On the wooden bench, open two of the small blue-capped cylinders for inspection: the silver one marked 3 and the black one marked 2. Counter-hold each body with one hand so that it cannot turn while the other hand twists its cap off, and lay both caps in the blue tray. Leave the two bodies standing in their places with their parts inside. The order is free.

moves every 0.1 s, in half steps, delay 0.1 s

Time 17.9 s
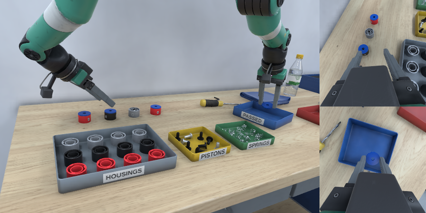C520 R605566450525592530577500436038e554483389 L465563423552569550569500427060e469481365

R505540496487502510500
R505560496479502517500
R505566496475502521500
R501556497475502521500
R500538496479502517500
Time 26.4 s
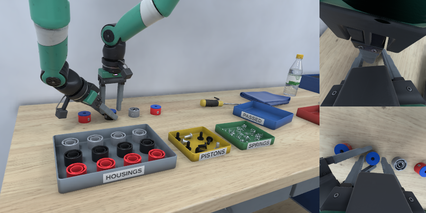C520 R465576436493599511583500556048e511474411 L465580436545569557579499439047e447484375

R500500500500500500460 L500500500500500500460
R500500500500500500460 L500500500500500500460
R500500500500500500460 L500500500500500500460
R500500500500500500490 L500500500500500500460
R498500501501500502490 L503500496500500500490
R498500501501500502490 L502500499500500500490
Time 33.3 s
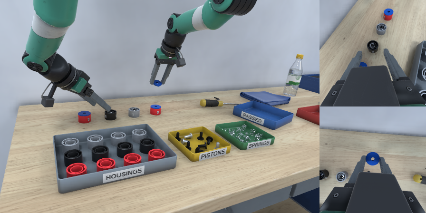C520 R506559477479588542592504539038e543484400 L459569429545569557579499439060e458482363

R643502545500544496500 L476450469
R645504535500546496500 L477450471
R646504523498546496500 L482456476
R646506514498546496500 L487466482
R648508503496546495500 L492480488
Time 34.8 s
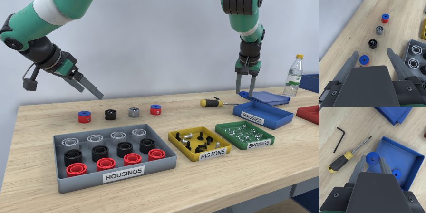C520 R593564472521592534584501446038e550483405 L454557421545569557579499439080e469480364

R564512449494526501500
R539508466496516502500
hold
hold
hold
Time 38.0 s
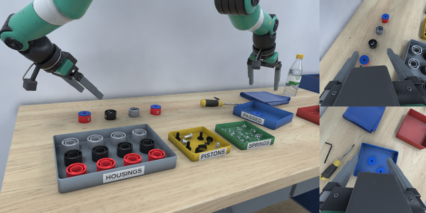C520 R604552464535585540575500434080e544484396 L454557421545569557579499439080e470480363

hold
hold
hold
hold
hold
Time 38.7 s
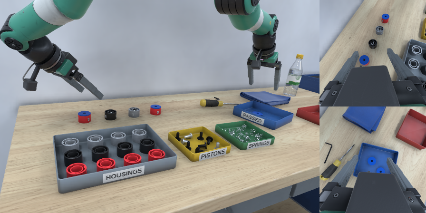C520 R604552464535585540575500434080e544484395 L454557421545569557579499439080e470480363

done
